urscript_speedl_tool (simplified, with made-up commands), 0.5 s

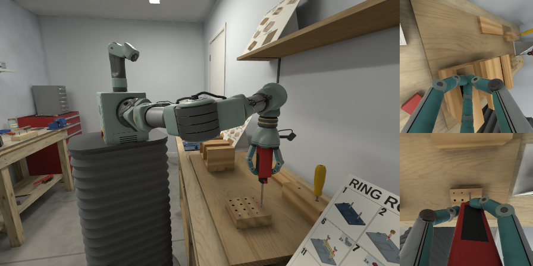R 208 268 606, -4 100 2, -38 0 -93, 33, tips 0 -19 144, 29 -1 143, -18 19 146. L 116 302 1259, 39 70 -60, 38 -72 -58, 0, tips 0 10 146, 5 -2 144, -8 -1 145. Base. Camera 462, 0 22 97, 100 1 0

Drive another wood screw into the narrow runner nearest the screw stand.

right: speedl(in_tool([-0.002, 0.000, -0.055, 0.00, 0.00, 0.00]), a=5)
right: rq_move(222)
right: set_thumb([0.000, 0.000, 0.000])
right: set_index([0.000, 0.000, 0.000])
right: set_middle([0.000, 0.000, 0.000])
left: speedl(in_tool([0.000, 0.000, 0.001, 0.00, 0.00, 0.00]), a=5)
left: rq_move(255)
left: set_thumb([0.000, 0.000, 0.000])
left: set_index([0.000, 0.000, 0.000])
left: set_middle([0.000, 0.000, 0.000])
set_base([0.000, 0.000, 0.000])
